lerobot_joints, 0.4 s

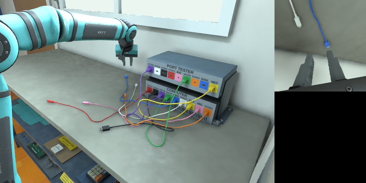R joints -9 7 92 18 55 -37, 806 175 137, 39 32 -86, -63 77 0, 27. Base. Camera 99 -491 465, 68 57 -46, 65 -76 1
{"j1.pos": -9.0, "j2.pos": 6.7, "j3.pos": 92.5, "j4.pos": 17.9, "j5.pos": 55.1, "j6.pos": -37.3, "grip.pos": 24, "forward.pos": 0.0, "left.pos": 0.0, "turn_left.pos": 0.0}

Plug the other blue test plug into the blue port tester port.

{"j1.pos": -12.8, "j2.pos": 15.0, "j3.pos": 88.6, "j4.pos": 21.5, "j5.pos": 50.4, "j6.pos": -42.2, "grip.pos": 24, "forward.pos": 0.0, "left.pos": 0.0, "turn_left.pos": 0.0}
